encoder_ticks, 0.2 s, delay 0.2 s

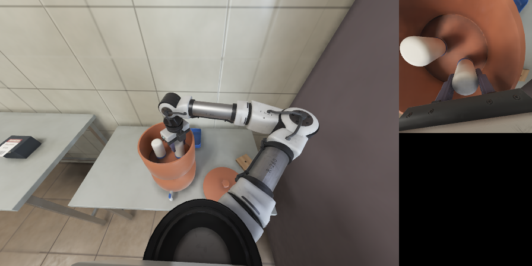R joints 47 97 -86 127 -82 88 -148, 607 113 293, 1 1 -100, 74 -67 0, 47. Torso joints 672. Base. Head 2 48. Camera 249 3 782, 67 2 -74, 4 -100 0
2585,3157,1066,3493,1113,3049,366,47,672,0,0,2048,2072,2595

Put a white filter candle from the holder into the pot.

2577,3152,1059,3489,1104,3052,307,37,672,0,0,2048,2072,2594
